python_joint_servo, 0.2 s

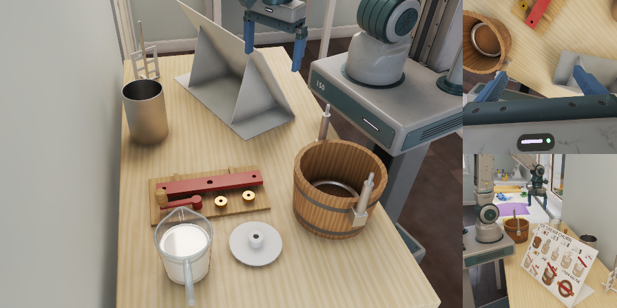R joints -1 -1 2 128 0 53 -20, 395 16 320, 0 -1 -100, 39 -92 1, 110. Torso joints 594. Base. Camera 829 661 724, -35 -67 -66, -89 46 0
arm.servo_j([-0.011, -0.015, 0.040, 2.233, -0.006, 0.919, -0.351])
arm.gripper.move(0.110)
torso.move(0.594)
base.move(0.000, 0.000, 0.000)

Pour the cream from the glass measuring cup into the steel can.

arm.servo_j([-0.010, -0.015, 0.039, 2.234, -0.006, 0.919, -0.343])
base.move(0.007, 0.000, 0.022)
